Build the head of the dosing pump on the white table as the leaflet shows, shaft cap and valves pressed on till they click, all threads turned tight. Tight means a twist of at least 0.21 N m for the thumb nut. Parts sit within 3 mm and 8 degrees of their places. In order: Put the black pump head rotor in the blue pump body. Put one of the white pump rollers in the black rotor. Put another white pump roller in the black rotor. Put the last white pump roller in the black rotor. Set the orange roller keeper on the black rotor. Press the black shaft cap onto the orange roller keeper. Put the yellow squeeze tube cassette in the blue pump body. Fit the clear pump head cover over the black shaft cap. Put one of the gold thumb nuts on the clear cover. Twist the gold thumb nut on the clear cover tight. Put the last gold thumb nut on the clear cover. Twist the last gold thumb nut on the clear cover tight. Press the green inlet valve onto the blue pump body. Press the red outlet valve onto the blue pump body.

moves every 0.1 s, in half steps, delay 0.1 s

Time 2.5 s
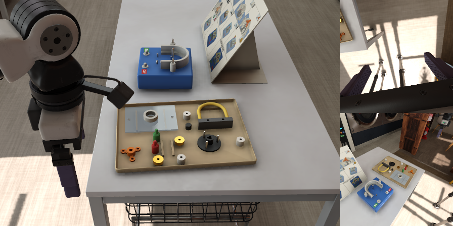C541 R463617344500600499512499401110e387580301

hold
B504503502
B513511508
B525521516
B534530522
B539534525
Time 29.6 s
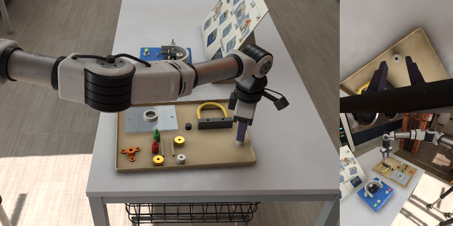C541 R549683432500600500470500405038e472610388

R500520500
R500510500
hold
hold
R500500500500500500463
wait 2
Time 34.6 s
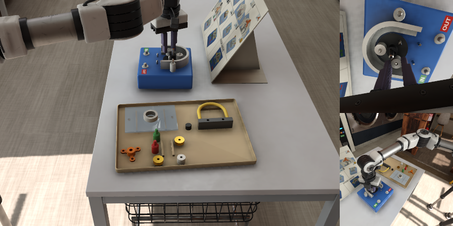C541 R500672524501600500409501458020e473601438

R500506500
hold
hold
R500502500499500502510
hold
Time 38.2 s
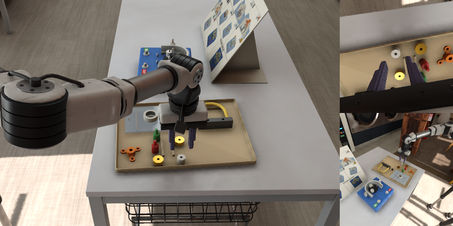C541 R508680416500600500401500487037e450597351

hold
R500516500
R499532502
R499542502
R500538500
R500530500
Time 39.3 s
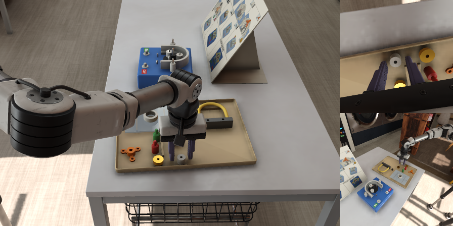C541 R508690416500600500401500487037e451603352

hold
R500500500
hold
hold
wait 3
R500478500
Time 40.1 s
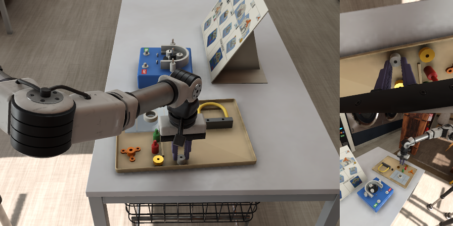C541 R508690416500600500401500488019e451603352

R502452501
R501422506500502500500
R500404516500506500500e496454502
R497400539500512500500e504456511
R497412562500516500500e517458527
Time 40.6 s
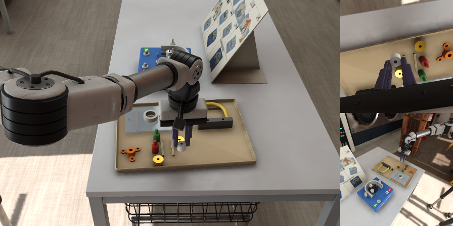C541 R508675418500600500401500490019e450595352

R495434586500516500500
R494456600499518502500
R492476609499518502500
R492490612500518500500
R492496615501518498500
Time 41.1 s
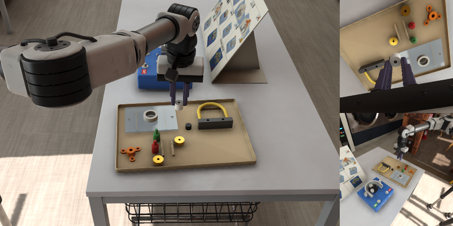C541 R506660440500600499400500505019e459587365

R492498615500518500500
R492498615500518500500
R492498615500518500500
R492498615501518498500
R492498615501518498500
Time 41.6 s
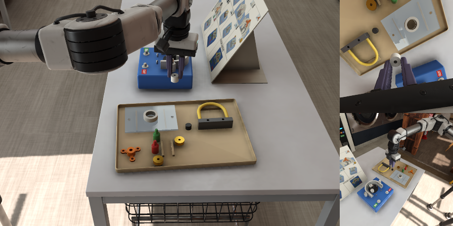C541 R504659470500600500402500522019e470587387

R494498613500518500500
R492496612498518499500
R491496613498518499500
R492500612501518498500
R495518596501518498500
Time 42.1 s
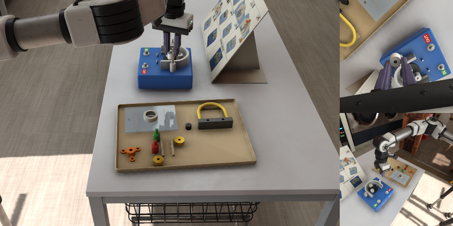C541 R502658499500600499407500537019e474589415

R496536572501516498500
R499542540501514498500
R499534514501510498500
R500520500
R500508497500502500500
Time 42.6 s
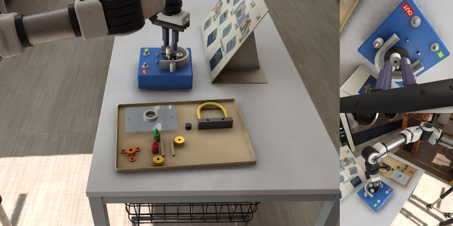C541 R501665515501600500413501549019e474594430

hold
hold
hold
R502506501
R502514501
R502520501
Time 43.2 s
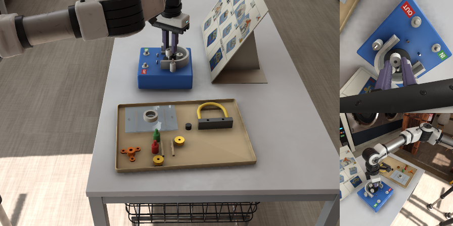C541 R501666515501600500414501550019e474594430

R500520500
R499524502
R499526502
R500522500
R500514500
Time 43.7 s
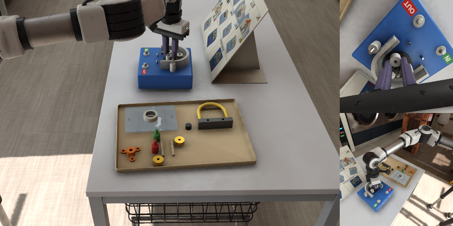C541 R501672515501600500414501550019e474598431

hold
R500502500
hold
hold
R500502500500500500511
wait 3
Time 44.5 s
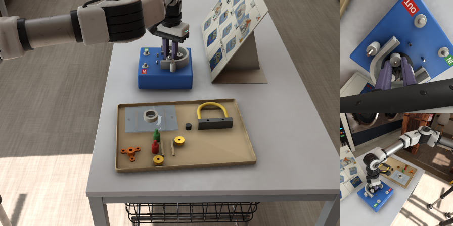C541 R501674515501600500414501550025e474598431

hold
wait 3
R500480500
R498458496
R492438475
R483438451500502500508
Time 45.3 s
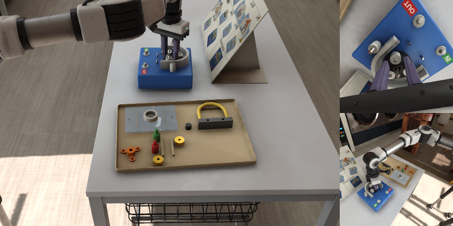C541 R501669515501600500414501550030e474594428

R473458422500506500500
R464484404500508500500
R460504396500510503500
R462510395500510503500
R462514395500508503500
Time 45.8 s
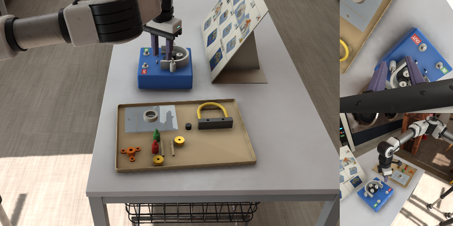C541 R494662495501600500416501555038e474587408

R460516393499508502500
R459516395499510502500
R460516396499510502500
R462514397500508500500
R460514396500508500500
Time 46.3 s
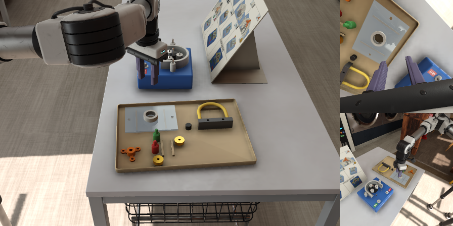C541 R484666468501600500421500561038e467584382

R460514396499510502500
R460516396499510502500
R462518397502508501500e430502408
R464522399500508500500
R468532410499508502500
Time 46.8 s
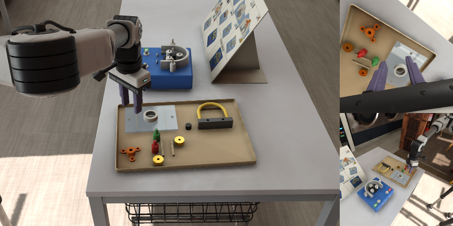C541 R474670441501600500426500567038e452582358

R472540426499508502500
R481540454500508500500
R490532477
R498518493
hold
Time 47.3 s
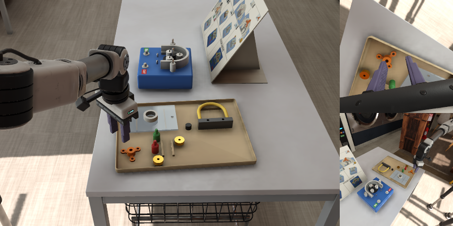C541 R468679424501600500430500572038e441584346

hold
hold
R518494494499502502500
R536492488499504502500
R536500488500504500500
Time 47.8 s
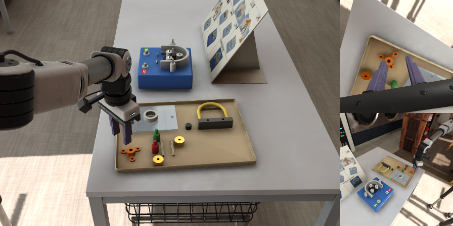C541 R470679423500600500431500573038e441585346

R524510489
R512510494500502500500
hold
hold
hold
R500516500
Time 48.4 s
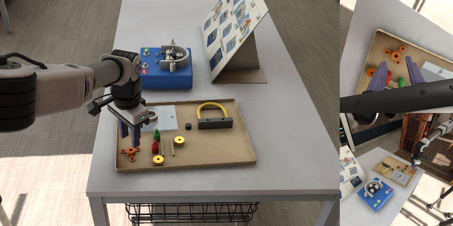C541 R475680422500600500433500574038e442586346

R500532500
R500540500
R500538500
R499530502
R499520502
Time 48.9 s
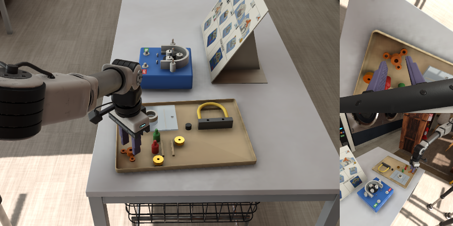C541 R475688422500600500433500574038e444590347

R500510500
hold
hold
R500500500500500500462
hold
hold
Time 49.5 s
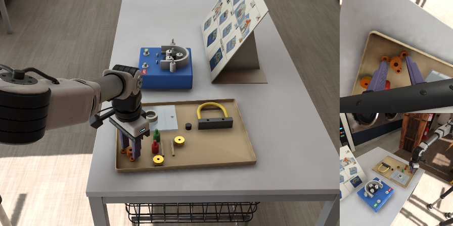C541 R475690422500600500433500574038e445592347

hold
hold
hold
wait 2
R500478500
R500452500500498500500
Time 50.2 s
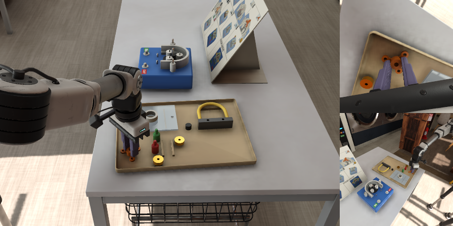C541 R475690422500600500433500574022e445592347

R502422504500494500500
R504406514500486500500
R512402533500476500500
R517410555500468500500
R524432579500462500500
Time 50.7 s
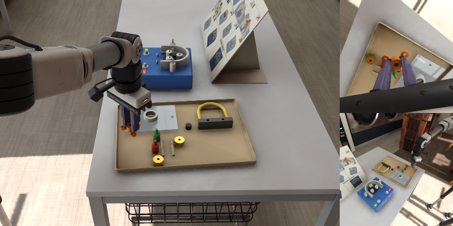C541 R476669427500600500424501565022e442580348

R529454595500462500500
R531476605500462500500
R533488609500462500500
R533496609500460500500
R533498609500462500500
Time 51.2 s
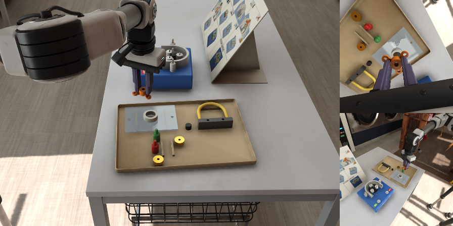C541 R484660452500600499406500535022e457578366

R531498608501462498500
R531496608501462498500
R533496609501462498500
R533498609500462500500
R533498609500462500500
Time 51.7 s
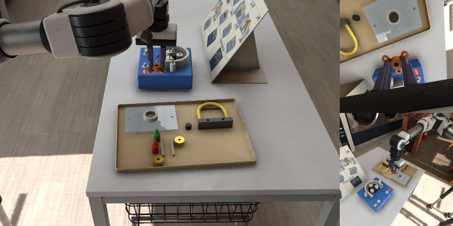C541 R492659480500600499400500501022e470584392

R533498609501462498500
R533498609501462498500
R533500606501462498500
R530504599501462498500
R528510587501464498500
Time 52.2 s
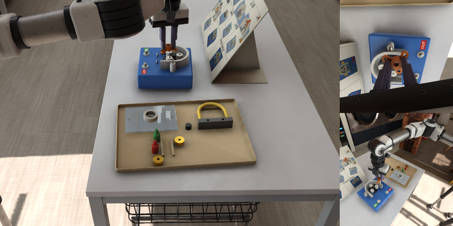C541 R500658509500600499405500467022e474590420

R519518556501470498500
R510524523501480498500
R505518504501490498500
hold
hold
